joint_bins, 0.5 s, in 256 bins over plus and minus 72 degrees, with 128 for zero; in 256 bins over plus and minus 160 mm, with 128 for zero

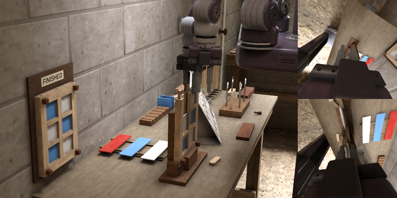R joints -62 52 7 87 0 35 -28, 278 216 290, 0 -1 -100, 100 -1 0, 19. L joints 68 15 19 125 -1 21 37, 168 459 366, -1 0 -100, 97 24 -1, 19. Torso joints 943. Base. Camera -167 1766 710, 35 -90 -27, -93 -37 1

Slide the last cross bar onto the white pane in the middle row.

130 119 126 132 128 136 129 73 131 140 138 125 126 109 122 112 128 128 128 128
